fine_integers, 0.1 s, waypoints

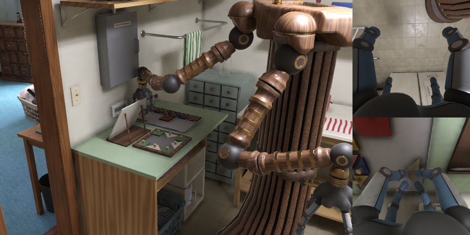R 544 -754 58, 3 -3 -100, 100 4 3, 30, tips 0 -25 179, 25 0 178, 0 25 179, -25 0 179. L 80 621 137, 0 0 -100, 0 -100 0, 195, tips 0 110 179, 110 0 179, 0 -110 179, -110 0 179. Base. Camera 823 1430 959, -21 -89 -39, -97 23 1
54353,-75390,5817,21500,22308,0,3043,0,-2490,17900,2538,26,17849,37,2513,17854,-2514,-42,17914,7978,62124,13713,31391,-8,-4,19540,0,10969,17886,10983,-1,17879,-1,-10980,17881,-10984,-1,17879,0,0,0

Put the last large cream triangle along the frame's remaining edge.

54639,-75293,5702,21404,22218,3,3097,0,-2499,17901,2517,26,17873,38,2581,17882,-2523,-42,17911,7981,62215,13683,31431,8,-14,19540,0,10969,17886,10983,-1,17879,0,-10980,17881,-10984,-1,17878,35,-20,4
